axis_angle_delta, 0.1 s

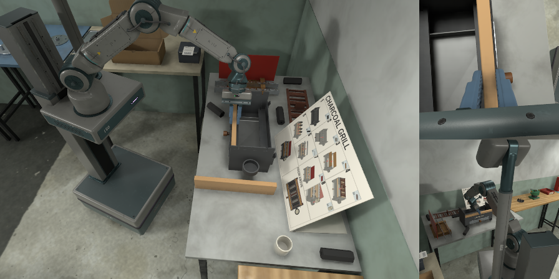R 665 146 127, 16 -44 -88, -94 -34 0, 17. Base. Camera 872 -527 857, -27 57 -77, 91 42 0

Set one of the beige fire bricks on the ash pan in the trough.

position: -0.1 0.0 -0.1; gripper: 2.8
base: 0.0 0.0 0.0
